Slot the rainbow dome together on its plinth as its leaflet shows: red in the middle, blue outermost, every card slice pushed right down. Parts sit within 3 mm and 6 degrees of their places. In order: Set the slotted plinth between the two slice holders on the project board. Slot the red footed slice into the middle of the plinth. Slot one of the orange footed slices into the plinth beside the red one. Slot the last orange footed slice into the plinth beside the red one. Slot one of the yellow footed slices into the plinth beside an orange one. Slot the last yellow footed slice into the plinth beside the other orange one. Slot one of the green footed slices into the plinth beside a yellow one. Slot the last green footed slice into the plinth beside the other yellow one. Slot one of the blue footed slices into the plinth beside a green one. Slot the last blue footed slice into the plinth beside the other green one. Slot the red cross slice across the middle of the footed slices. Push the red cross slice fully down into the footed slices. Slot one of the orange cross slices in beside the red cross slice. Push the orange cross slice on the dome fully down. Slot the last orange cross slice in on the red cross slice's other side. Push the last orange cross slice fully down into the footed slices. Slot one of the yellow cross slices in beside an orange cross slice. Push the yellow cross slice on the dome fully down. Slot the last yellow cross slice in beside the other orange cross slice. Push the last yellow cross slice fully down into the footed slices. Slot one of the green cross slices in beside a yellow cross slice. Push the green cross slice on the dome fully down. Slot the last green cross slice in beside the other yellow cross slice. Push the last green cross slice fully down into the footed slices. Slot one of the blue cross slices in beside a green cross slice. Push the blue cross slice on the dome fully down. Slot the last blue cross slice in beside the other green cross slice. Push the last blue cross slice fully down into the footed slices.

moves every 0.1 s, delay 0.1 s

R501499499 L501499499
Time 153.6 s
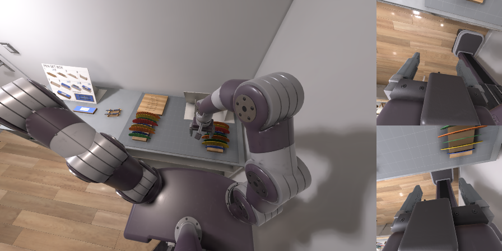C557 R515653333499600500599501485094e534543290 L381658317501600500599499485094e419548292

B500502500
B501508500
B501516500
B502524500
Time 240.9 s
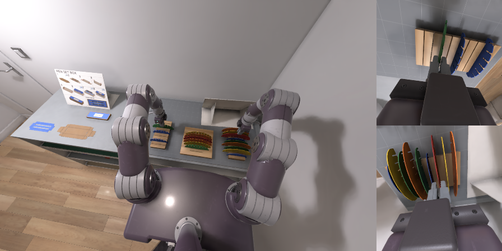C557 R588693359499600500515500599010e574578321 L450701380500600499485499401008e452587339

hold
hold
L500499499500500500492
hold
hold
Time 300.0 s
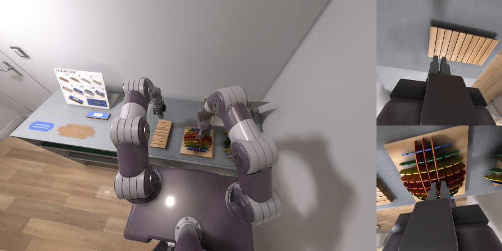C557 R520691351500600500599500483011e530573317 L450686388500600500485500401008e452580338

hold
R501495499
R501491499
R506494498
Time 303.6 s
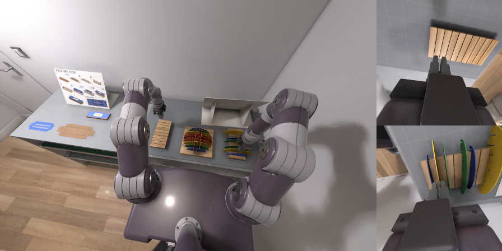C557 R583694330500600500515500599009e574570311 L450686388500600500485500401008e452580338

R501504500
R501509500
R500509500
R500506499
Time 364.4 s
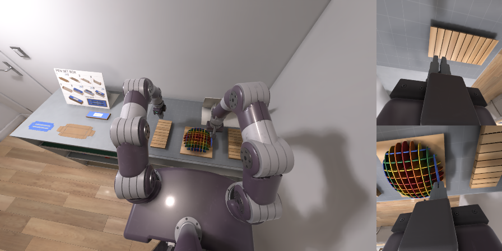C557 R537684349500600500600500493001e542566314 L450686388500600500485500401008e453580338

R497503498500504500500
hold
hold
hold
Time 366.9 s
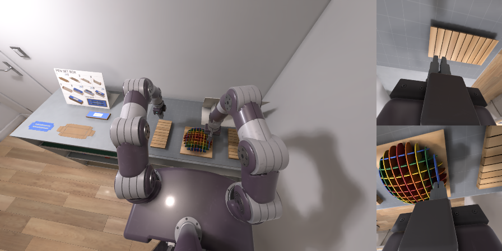C557 R535692349500600500599500484001e540572317 L450686388500600500485500401008e452580338

R500504499
R500501499
hold
hold
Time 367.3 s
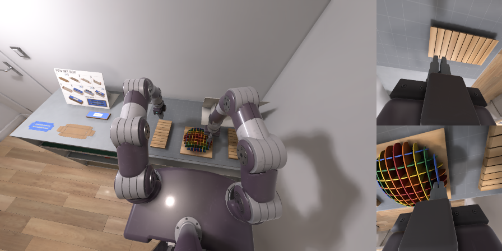C557 R535694349500600500599500484001e540574318 L450686388500600500485500401008e452580338

hold
R501499499500500500510
R501499499500500500508
hold
hold
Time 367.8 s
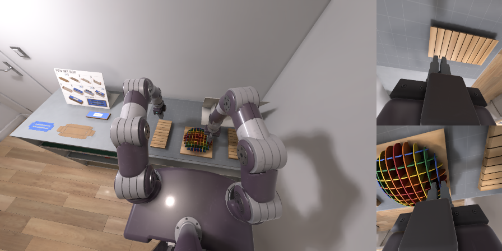C557 R535694349500600500599500484009e540574318 L450686388500600500485500401008e452580338

R500498499
R500493498
R502492498
R507495498
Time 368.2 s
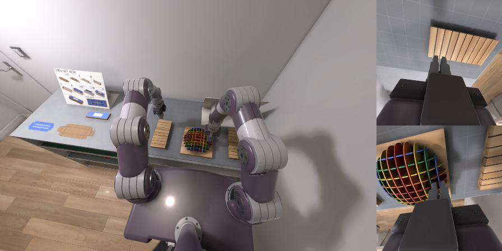C557 R535693349500600501599500484009e540573318 L450686388500600500485500401008e452580338

R509500498
R507501498
R505503499
R503509499
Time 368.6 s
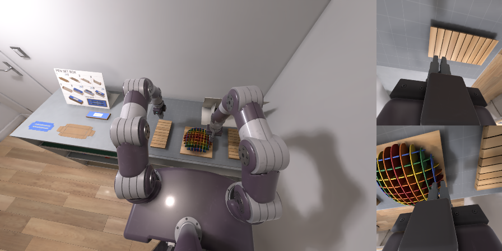C557 R538693348500600501599500484009e541572318 L450686388500600500485500401008e452580338

R501512498
R500509499
R500504499
hold
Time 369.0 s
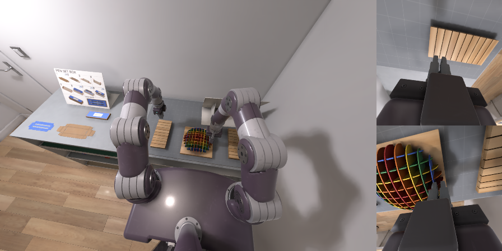C557 R538697348500600500599500484009e542575319 L450686388500600500485500401008e452580338

hold
hold
R501492499
R502483499
R506475499
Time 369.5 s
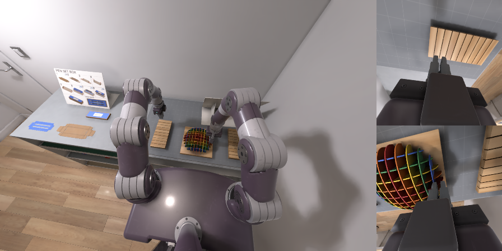C557 R538696348500600500599500484009e542575319 L450686388500600500485500401008e452580338

R514472498
R529480500
R544492501
R552499502
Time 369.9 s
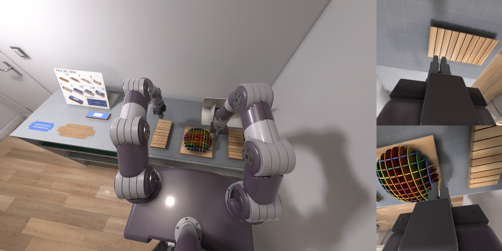C557 R545686349500600501599500484009e547567315 L450686388500600500485500401008e453580338

R553500502500500500500
R545500501500500500500
R534500500
R521499500
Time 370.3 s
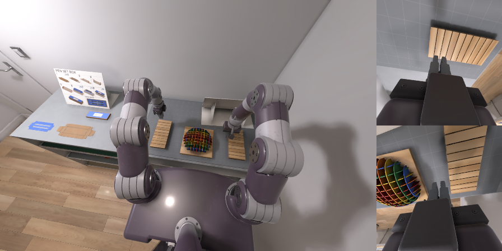C557 R565686350499600501599501484009e559567315 L450686388500600500485500401008e452580338

R511499499
hold
hold
hold
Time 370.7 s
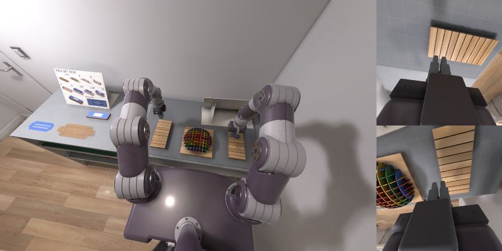C557 R571686350499600501599501484009e563568315 L450686388500600500485500401008e452580338

hold
hold
hold
hold
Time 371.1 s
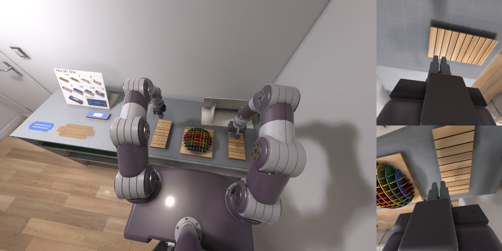C557 R571686350499600501599501484009e563568315 L450686388500600500485500401008e452580338

hold
hold
hold
hold
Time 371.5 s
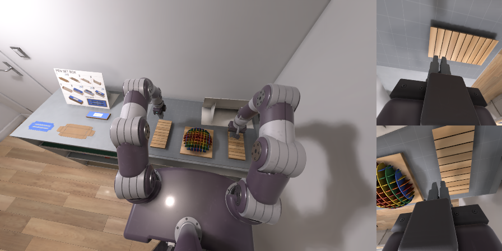C557 R571686350499600501599501484009e563568315 L450686388500600500485500401008e452580338

done
